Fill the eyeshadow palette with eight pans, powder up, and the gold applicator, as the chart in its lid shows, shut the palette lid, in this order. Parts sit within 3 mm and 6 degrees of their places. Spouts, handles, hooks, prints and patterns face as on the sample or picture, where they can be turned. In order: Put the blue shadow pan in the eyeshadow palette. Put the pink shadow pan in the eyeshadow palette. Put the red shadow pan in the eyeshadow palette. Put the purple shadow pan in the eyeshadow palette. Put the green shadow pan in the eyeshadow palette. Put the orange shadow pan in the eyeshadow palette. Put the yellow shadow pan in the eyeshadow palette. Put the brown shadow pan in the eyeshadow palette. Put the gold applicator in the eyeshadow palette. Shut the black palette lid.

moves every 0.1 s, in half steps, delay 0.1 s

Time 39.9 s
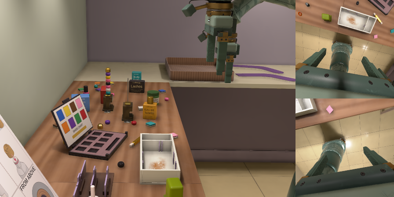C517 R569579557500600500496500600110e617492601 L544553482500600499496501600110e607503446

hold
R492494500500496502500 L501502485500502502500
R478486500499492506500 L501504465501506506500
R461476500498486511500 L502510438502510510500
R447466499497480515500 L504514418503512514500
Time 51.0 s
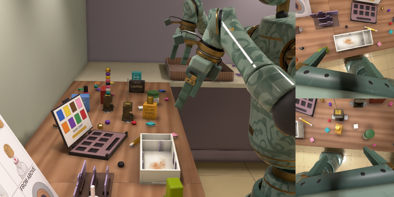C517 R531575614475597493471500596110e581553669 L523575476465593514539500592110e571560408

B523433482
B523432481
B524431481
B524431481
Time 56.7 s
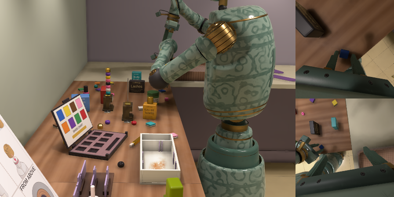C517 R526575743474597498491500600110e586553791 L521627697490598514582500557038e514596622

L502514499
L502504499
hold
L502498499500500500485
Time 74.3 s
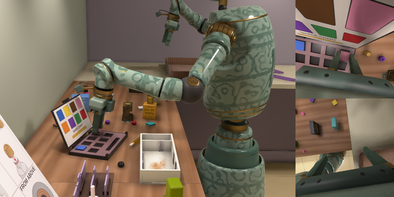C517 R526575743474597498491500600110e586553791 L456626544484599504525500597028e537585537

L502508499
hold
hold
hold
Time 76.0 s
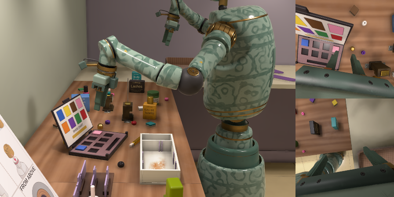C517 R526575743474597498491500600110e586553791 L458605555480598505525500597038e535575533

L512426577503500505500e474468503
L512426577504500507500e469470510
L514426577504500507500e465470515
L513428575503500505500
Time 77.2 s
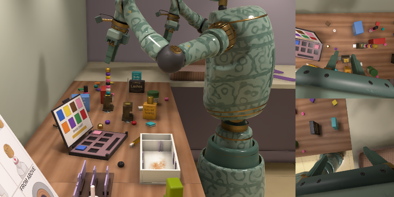C517 R526575743474597498490500600110e586553791 L463572589470595508525500597038e519559539

L500500500 B503498494
B508495485
B513491475
B517487467
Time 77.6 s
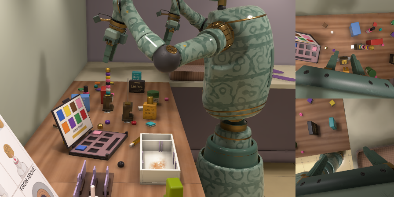C517 R527575747474597499493500600110e588553793 L460572595471595509528499596038e516559542

B521485460
B523484456
B522484456
B521485460
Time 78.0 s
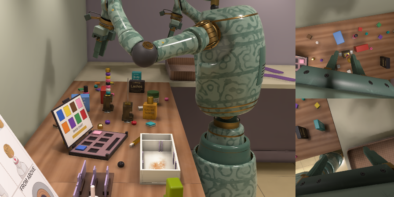C517 R532575766474597502506500600110e598553802 L447572623472595513540500592038e498559562

B518487465
B514490473
B509494482
B504498492
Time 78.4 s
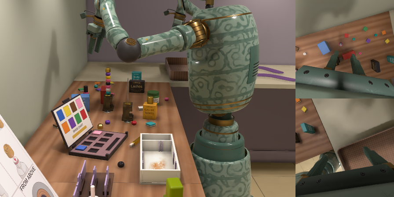C517 R538575780474597504515500599110e608553810 L440572646474595515548500587038e483559582

hold
hold
hold
hold
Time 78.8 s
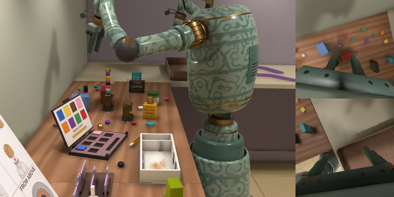C517 R539575780475597504516500599110e609553811 L439572647474595515549500587038e481559584

hold
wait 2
Le505484490
Le508466482
L501498499e509460481
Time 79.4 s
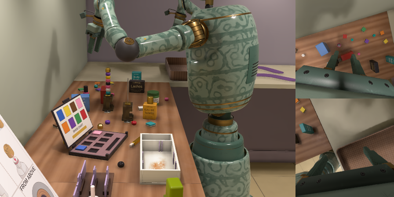C517 R539575780475597504516500599110e609553811 L439572647474595515549500587038e481558584

Le509462483
Le509462486
Le510466485
Le509468489
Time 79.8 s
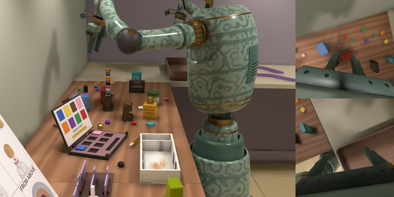C517 R539575780475597504516500599110e609553811 L439572647473595515549500587038e483550580

Le509472489
Le507468493
Le507470493
Le506474495
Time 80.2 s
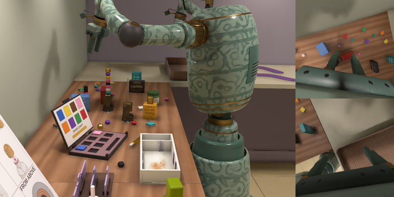C517 R539575780475597504516500599110e609553811 L439572647473595515549500587038e485543578

Re500498500 Le507474496
Re500496500 Le507470496
Le510472496
hold
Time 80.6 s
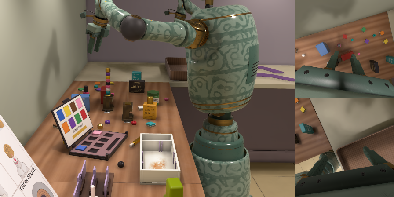C517 R539575780475597504516500599110e609553811 L439572647473595516549499587038e487537576

hold
hold
L491520505499498499500
L481542512497496497500
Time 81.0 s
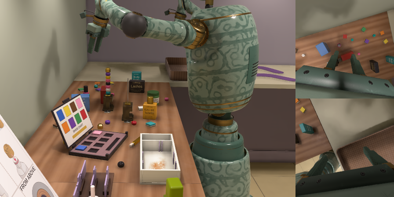C517 R539575780475597504516500599110e610553811 L439572647473595516549499587038e488535576

L470564517497494494500
L462580521496494493500
L458588523496492493500
L457592527497492494500e467512547
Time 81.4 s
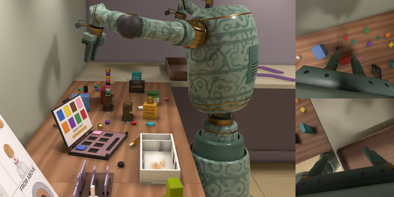C517 R539575780475597504516500599110e610553811 L433585650477597512546500589038e483537582

L457592527497492494500
L458590525497492494500
L461586523497492494500
L467578520496494496500
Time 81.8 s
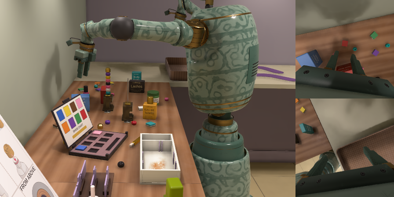C517 R539575780475597504516500599110e610553811 L424605656482598508540500592038e475541593

L478562515497496497500
L488544508
L496522501
hold
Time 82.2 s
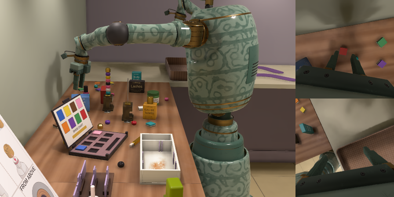C517 R539575780475597504516500599110e610553811 L418619659485599506537500593038e471547602

hold
hold
hold
L500514497500496500500
L497530494500494500500
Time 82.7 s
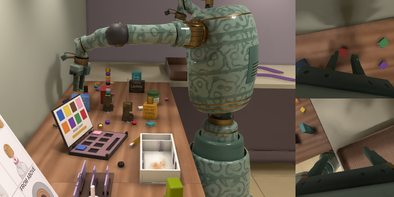C517 R539575780475597504516500599110e610553811 L418620659484599506537500593038e471547602

L497534494500496500500
L497530497501498501500
L499526499
L500520500
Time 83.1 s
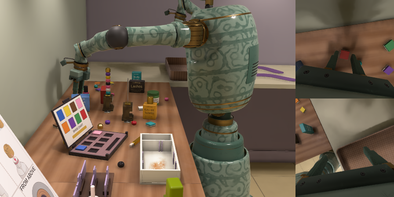C517 R539575780475597504516500599110e610553811 L418627658484599506534500594038e471550603

L503512500
hold
hold
L500498500500500500485
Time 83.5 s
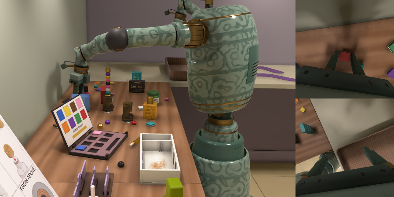C517 R539575780475597504516500599110e610553811 L418630658484598506534500594038e471552603

hold
hold
hold
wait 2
L500476500
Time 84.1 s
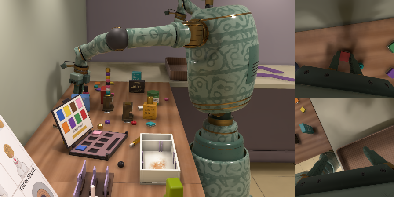C517 R539575780475597504516500599110e610553811 L418630658484598506534500594028e471552603

L500450497
L502424493e505462485
L502412482e508454479
L502416455499498499500e518466458
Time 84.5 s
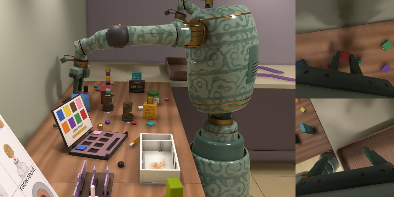C517 R539575780475597504516500599110e610553811 L418620658483598506534500594028e472547601

L503436427e528480442
L503464407500498500500
L505486397500498500500
L509496393
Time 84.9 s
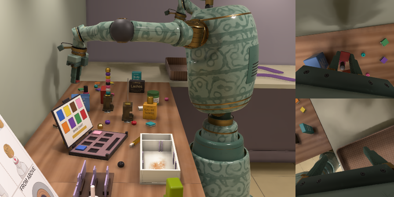C517 R539575780475597504516500599110e610553811 L418607644483598506533500594028e477542589

L516498394500498500500
L529498396500496500500
L538498399
L545498401499498499500
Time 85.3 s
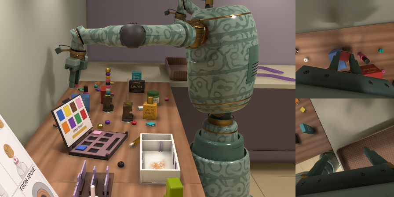C517 R539575780475597504516500599110e610553811 L422606621483598506532500595028e488545574

L550500404499498499500
L553500407
L554500409499498499500
L554498409e581524460
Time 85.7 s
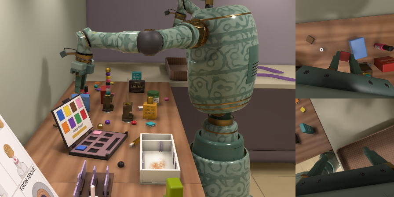C517 R539575780475597504516500599110e610553811 L432606600483598505530500595028e504549561

L556498407500498500500e579528467
L553500407500498500500e580530472
L554500406500498500500
L554500409499496499500
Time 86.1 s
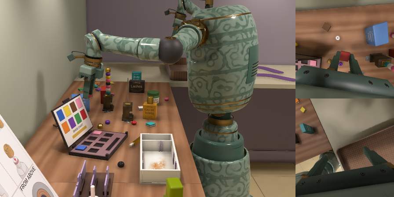C517 R539575780475597504516500599110e610553811 L444606580483598505529500596028e522555553

L554498409e567518490
L553498407e564522492
L553500407500498500500e560520496
L550512415e551518499
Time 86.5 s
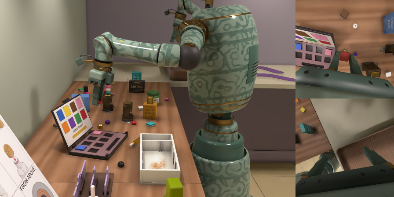C517 R539575780475597504516500599110e610553811 L456606560483598505527500596028e537559550

L541522429500498500500e540516501
L529532449e528520504
L518536467497498500500e518522505
L511540479
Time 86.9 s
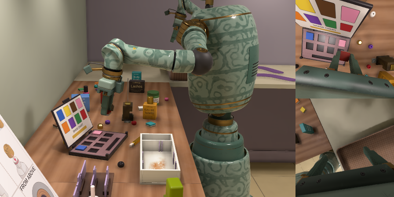C517 R539575780475597504516500599110e610553811 L465611545483598505526499596028e545563551

L508544488
L503542494
L501534499
L501520499
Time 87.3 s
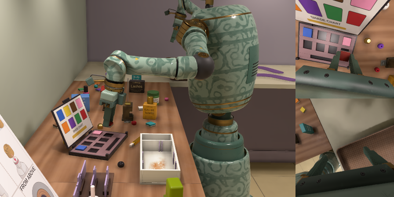C517 R539575780475597504516500599110e610553811 L467620541484599504526500597028e547567551

hold
hold
hold
hold
L503506500e500512503
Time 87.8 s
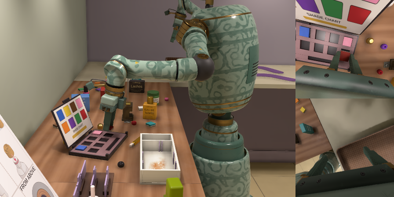C517 R539575780475597504516500599110e610553811 L467623541483599504526501597028e547568552

L504514502
L504514502501500501500
L503510500
L501508499
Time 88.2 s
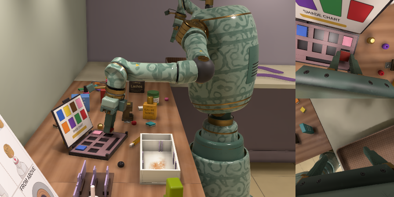C517 R539575780475597504516500599110e609553811 L467625542483598504526500597028e548570552

L499506499
L497506500
L499506501
L499508501
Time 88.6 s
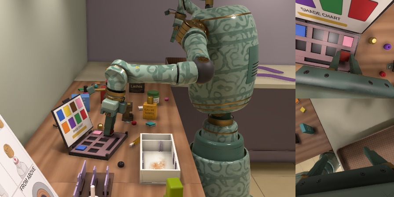C517 R539575780475597504516500599110e610553811 L467627541483598504526500597028e547571552

L500508500
hold
hold
hold
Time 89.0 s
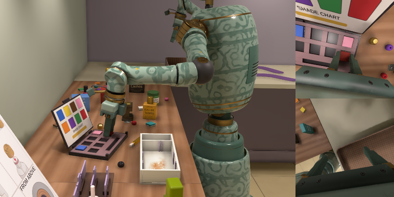C517 R539575780475597504516500599110e610553811 L467628542483598504526500597028e547571552

L501500499500500500510
L501500499500500500504
hold
hold
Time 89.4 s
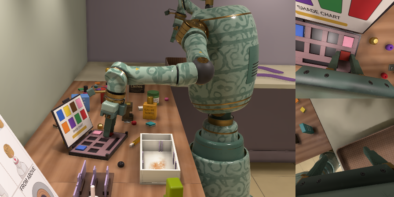C517 R539575780475597504516500599110e610553811 L467628541483598504526500597032e547571553

L501488501
L501470501
L500446500e500480494
L500420500e497468491
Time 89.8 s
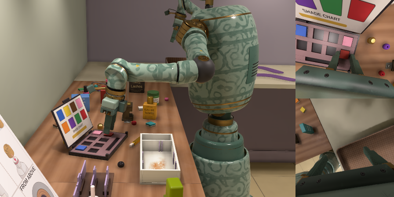C517 R539575780475597504516500599110e610553811 L467624542483598504526500597032e548570552

L497406508501500499506e493460490
Re500500500 L494402522e488454490
L484416548499504499500e482456492
L473444577500508500500e472470496
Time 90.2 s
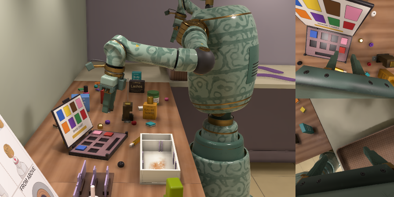C517 R539575780475597504516500599110e610553811 L466604545483598505526500597038e547562550

L467474596500510500500e460480499
L465492603501510499500e452484501
L465498603501510499500e450484503
L465500606501510501500e445484505
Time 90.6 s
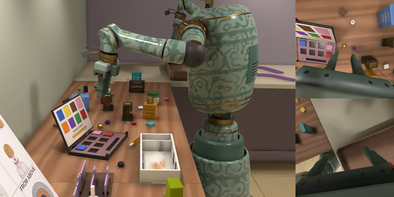C517 R539575780475597504516500599110e610553811 L459599565484599505533500594038e539556550

L465500606500510500500e436486510
L467498605501510499500
L467500605503510500500
L468498606501510501500
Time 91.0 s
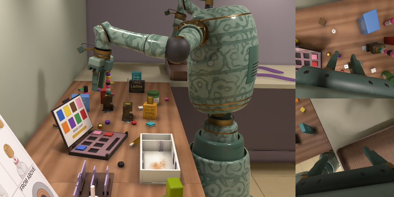C517 R539575780475597504516500599110e609553811 L451599588485599506540500592038e525553552

L472500605500510500500
L475498608501510501500
L478500608501510501500
L481498608501510501500
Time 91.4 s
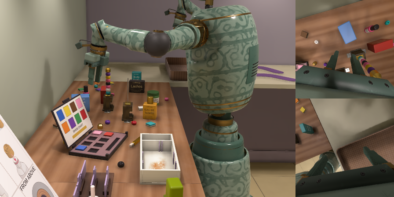C517 R539575780475597504516500599110e609553811 L445599612485599508546500589038e509549558

L483500608500510500500
L486500608501510499500e427482560
L488498610503510500500e431480567
L490496610501510501500e435482571
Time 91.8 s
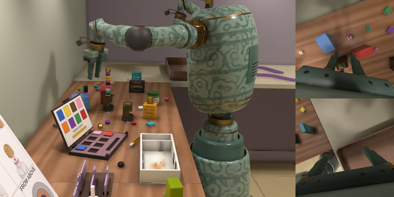C517 R539575780475597504516500599110e610553811 L441599636486599509553500585038e492546570

L496500610500510500500
L497498612501510501500
L498498609501510501500
L498498609501510501500
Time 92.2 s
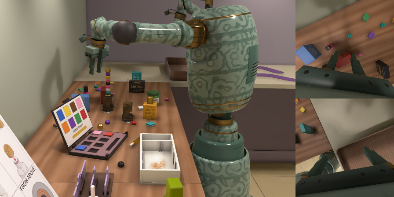C517 R539575780475597504516500599110e609553811 L439599660486599510559500581038e479543587

L499500610501510501500
L499502610501510501500
L499508602501510499500
L498522586501508499500
